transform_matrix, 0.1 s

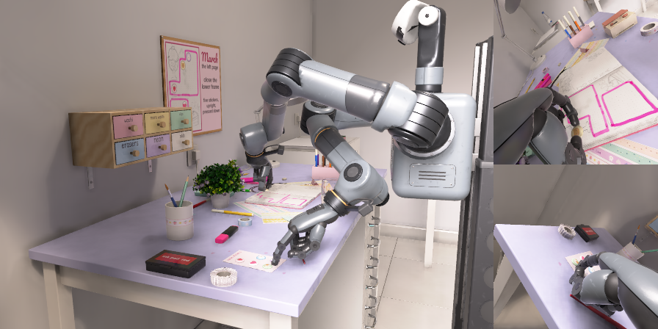R 311 289 4, 10 3 -99, 96 27 10, 0, tips 35 77 95, 30 110 120, 6 40 65, -13 38 59. L 526 -159 48, 0 1 -100, -9 100 1, 6, tips 17 -29 108, 25 -59 109, 6 -44 70, -13 -41 62. Base. Camera 156 1147 376, 31 -94 -17, -95 -31 -2
right matrix: -0.272 0.957 0.100 0.311 0.962 0.271 0.028 0.289 0.000 0.104 -0.995 0.004; gripper: 0.000; thumb: 0.035 0.077 0.095; index: 0.030 0.110 0.120; middle: 0.006 0.040 0.065; ring: -0.013 0.038 0.059
left matrix: -0.996 -0.087 0.004 0.526 -0.087 0.996 0.008 -0.159 -0.005 0.007 -1.000 0.048; gripper: 0.006; thumb: 0.017 -0.029 0.108; index: 0.025 -0.059 0.109; middle: 0.006 -0.044 0.070; ring: -0.013 -0.041 0.062
base: 0.000 0.000 0.000

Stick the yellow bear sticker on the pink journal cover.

right matrix: -0.272 0.958 0.088 0.311 0.962 0.271 0.022 0.289 -0.003 0.091 -0.996 0.002; index: 0.030 0.106 0.121
left matrix: -0.996 -0.089 0.009 0.545 -0.089 0.996 0.001 -0.200 -0.009 0.001 -1.000 0.042; gripper: 0.003; thumb: 0.017 -0.031 0.107; index: 0.025 -0.058 0.108; middle: 0.006 -0.044 0.072; ring: -0.013 -0.041 0.064
base: 0.000 0.000 -0.001
